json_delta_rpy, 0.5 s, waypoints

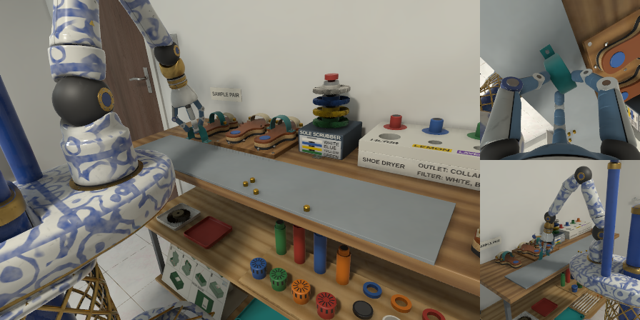R 417 119 104, 21 1 -98, 53 -84 10, 36, tips 0 -25 146, 24 14 146, -22 11 146. Base. Camera -159 -640 370, 66 64 -40, 66 -74 -10

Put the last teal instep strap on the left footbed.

{"arm": {"position": {"x": 191.3, "y": -45.2, "z": 21.3}, "rotation": {"roll": 0.1, "pitch": 0.8, "yaw": -1.3}, "grip": 0.15, "thumb": {"thumb_x": 0.0, "thumb_y": 3.5, "thumb_z": -1.1}, "index": {"index_x": -6.8, "index_y": -4.1, "index_z": -2.1}, "middle": {"middle_x": 4.2, "middle_y": -1.0, "middle_z": -1.4}}}
